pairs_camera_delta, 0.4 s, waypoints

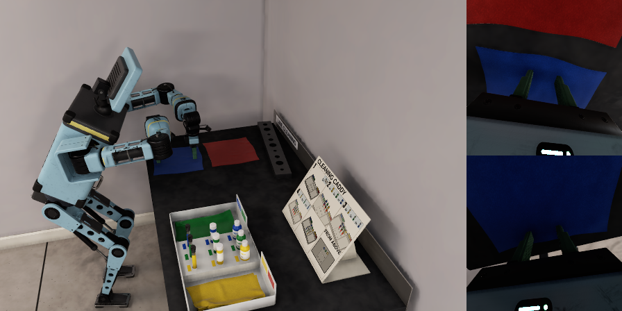R -389 13 2261, 1 85 53, 18 52 -84, 46. L -204 -7 2287, 1 85 52, 17 51 -84, 44. Base. Camera 1216, -2 -85 -53

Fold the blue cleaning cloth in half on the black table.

R: position x=+0 y=+10 z=+6 rotation rx=+0.0 ry=+0.0 rz=-0.1 | L: position x=+0 y=+10 z=+6
